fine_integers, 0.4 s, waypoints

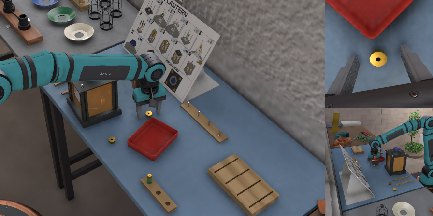R 661 -324 834, 0 1 -100, -79 62 0, 63. Base. Camera -427 -956 2105, 63 33 -70, 50 -86 4
66056,-32429,83393,-13704,28235,80,6345,0,0,0

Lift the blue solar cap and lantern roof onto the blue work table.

66085,-32488,83952,-13702,28213,80,7478,0,-68,0
